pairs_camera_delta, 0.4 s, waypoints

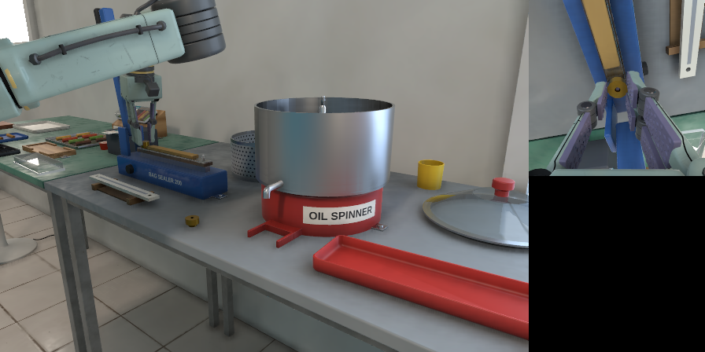R -298 -100 996, -5 93 37, -81 17 -56, 22. Base. Camera 1048, -2 -96 -29

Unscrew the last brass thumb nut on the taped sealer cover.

position x=+0 y=-1 z=+2 rotation rx=-0.5 ry=-50.8 rz=-15.3 grip=-22 | base forward=+0 left=+0 turn_left=+0.0
